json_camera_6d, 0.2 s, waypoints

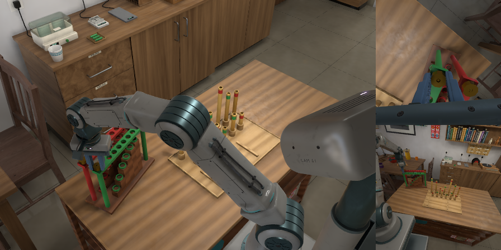R -288 129 1140, 0 73 69, -100 -3 3, 24. Base. Camera 1119, 0 -72 -69
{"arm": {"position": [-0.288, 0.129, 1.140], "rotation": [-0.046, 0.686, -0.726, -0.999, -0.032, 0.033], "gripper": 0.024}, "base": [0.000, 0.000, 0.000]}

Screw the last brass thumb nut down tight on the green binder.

{"arm": {"position": [-0.287, 0.130, 1.142], "rotation": [-0.540, 0.579, -0.611, -0.842, -0.367, 0.396], "gripper": 0.000}, "base": [0.000, 0.000, -0.001]}
